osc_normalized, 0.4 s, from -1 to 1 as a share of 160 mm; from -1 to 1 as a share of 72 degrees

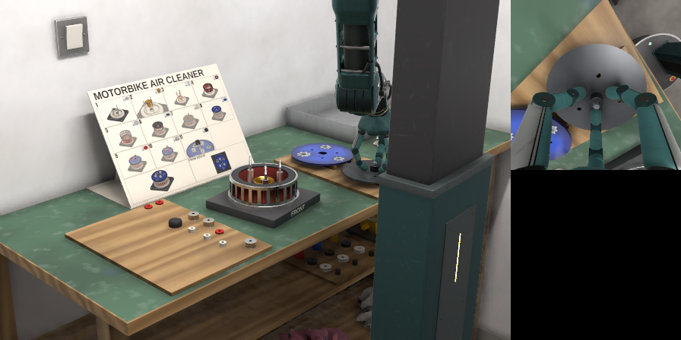R 269 -411 842, 0 0 -100, -27 96 0, 37, tips 0 -27 152, 23 13 152, -23 13 152. Base. Camera -730 1197 1541, 62 -70 -36, -75 -66 0

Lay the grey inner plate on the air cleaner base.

[0.000, 0.000, 0.000, 0.000, 0.000, 0.000, 0.61, 0.000, 0.027, -0.001, -0.020, -0.016, -0.001, 0.026, -0.016, -0.001, 0.000, 0.000, 0.000]
